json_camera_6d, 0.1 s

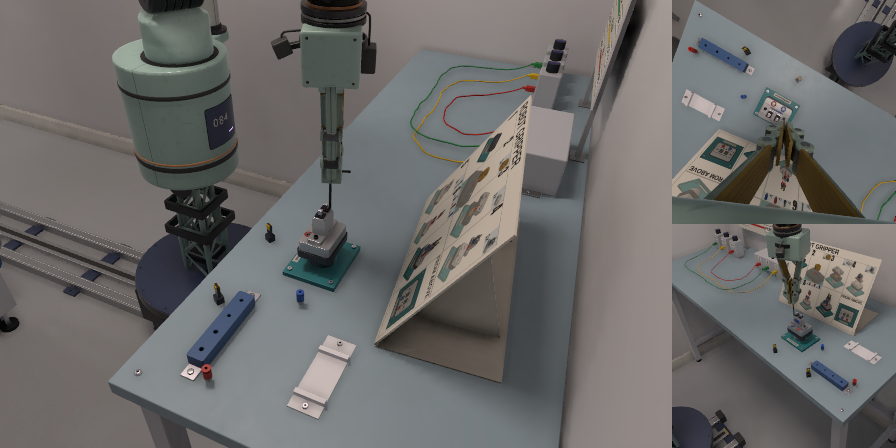R -7 -91 842, -2 79 61, 6 -61 79, 3. Camera 629, 2 -79 -61
{"arm": {"position": [-0.007, -0.091, 0.842], "rotation": [-0.998, -0.047, 0.036, 0.057, -0.611, 0.789], "gripper": 0.003}}

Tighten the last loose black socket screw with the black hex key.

{"arm": {"position": [-0.007, -0.091, 0.843], "rotation": [-0.955, 0.171, -0.243, -0.296, -0.591, 0.750], "gripper": 0.000}}
